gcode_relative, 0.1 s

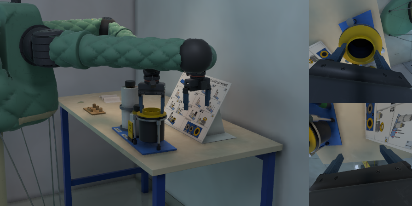R 702 -376 182, 0 0 -100, 100 -7 0, 110. L 530 -274 167, 0 0 -100, -66 75 0, 80. Base. Camera -720 -1828 697, 61 75 -24, 78 -63 0

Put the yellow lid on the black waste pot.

T2 G91 G1 X0.2 Y0.0 Z-2.1 A0.0 B0.0 C0.0 S71.0
